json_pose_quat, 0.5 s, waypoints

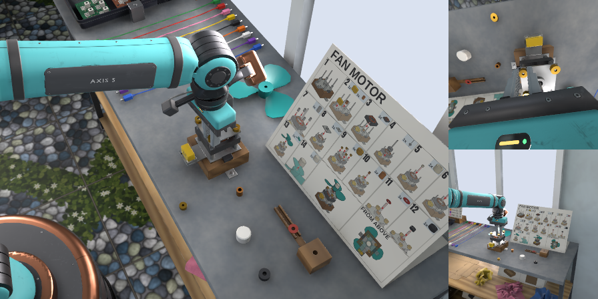R 654 82 128, 0 0 -100, -38 93 0, 17. Camera 542 -517 926, 13 57 -81, 97 -23 0
{"arm": {"position": [0.654, 0.082, 0.128], "rotation": [0.002, 0.191, -0.982, -0.001], "gripper": 0.017}}

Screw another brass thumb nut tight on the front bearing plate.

{"arm": {"position": [0.654, 0.081, 0.128], "rotation": [0.000, -0.430, -0.903, -0.001], "gripper": 0.000}}
